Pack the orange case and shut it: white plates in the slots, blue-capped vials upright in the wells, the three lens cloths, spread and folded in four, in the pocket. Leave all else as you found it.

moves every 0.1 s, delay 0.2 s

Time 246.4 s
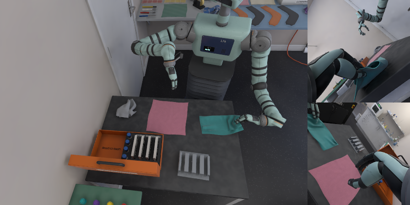C554 R511701424500600500513500401036t513515604i518563605m504564605e457684494 L602741381431572506572570494000t513470606i518459605m502462605e656741445

L482467503499500488500
L481469502499501487500
L480470502499501487500e499485472
L478470503499501487500e496482470
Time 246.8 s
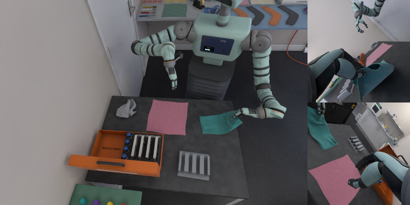C554 R511701424500600500513500401036t513515604i518563605m504564605e457684494 L595728382446584505584554493000t513470606i518459605m502462605e658736436

L477470503499500486500e496477468
L477470503499500486500e495473466
L476471503498501487500
L475472503498501488500
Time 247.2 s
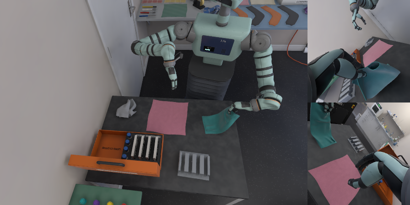C554 R511701423500600500513500401036t513515604i518563605m504564605e457683494 L586717383463593504592537492000t513470606i518459605m502462605e657730426

L474473503499501489500
L474474503499501490500
L473474504499501491500e476468476
L473475504499500491500e473468479
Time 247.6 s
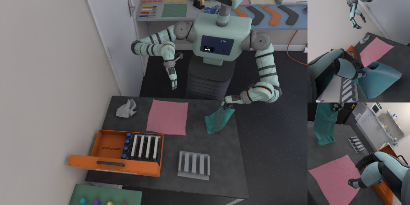C554 R511701423500600500513500401036t513515604i518563605m504564605e457683494 L574705384483599502598517490000t513470606i518459605m502462605e650711408

L475478503499500491500e474469483
L479481503499501493500
L484485502499501495500
L489489502499500497500
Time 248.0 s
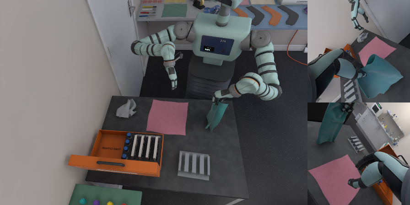C554 R511701424500600500513500401036t513515604i518563605m504564605e457683494 L563696385497600501599503488000t513470606i518459605m502463605e640697400

hold
L500497501
L501498501500500500500
hold
